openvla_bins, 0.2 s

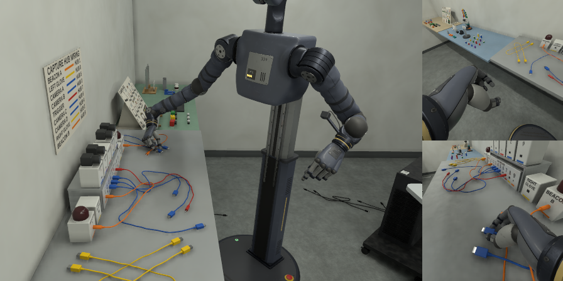R -280 46 1777, 48 87 3, -53 32 -79, 2, tips 17 36 124, 15 61 125, 7 43 64, -10 40 58, -21 40 53. L 319 114 1125, -51 67 54, 44 -34 83, 17, tips 15 -24 124, 15 -69 125, 6 -43 74, -10 -40 66, -22 -39 59. Base. Camera 776, 5 -92 -40

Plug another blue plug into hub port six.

128 128 128 128 128 128 0 128 128 128 128 128 128 128 128 128 128 128 128 128 128 128 128 128 128 128 128 128 44 128 128 128 128 128 128 128 128 128 128 128 128 128 128 128 128 128 128
